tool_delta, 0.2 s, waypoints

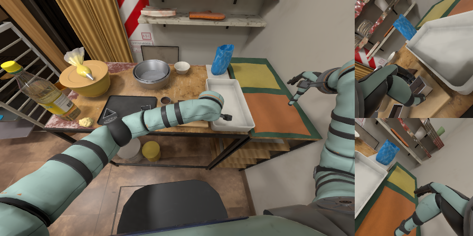R 424 304 322, 6 99 15, 36 -17 92, 81, tips 13 -10 103, 18 89 104, 3 90 105. L 112 445 318, -1 100 0, -5 0 -100, 29, tips 14 -18 105, 17 -60 105, 3 -60 105. Base. Camera 496, 1 83 56, 100 -1 0

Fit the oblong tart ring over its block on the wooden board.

R500500500t500500500i500500500 L500500510500501499503t500502500i500498500m500499500 B500500500
